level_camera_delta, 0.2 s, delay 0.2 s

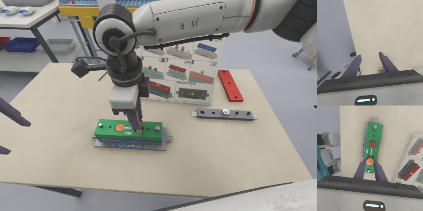R -65 352 227, 1 100 0, 6 0 100, 30. L -388 336 169, 0 100 0, 6 0 100, 70. Base. Camera 467, 0 77 63, 100 0 0

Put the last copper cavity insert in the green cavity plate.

R499508500500500501470 L500500500 B500500500
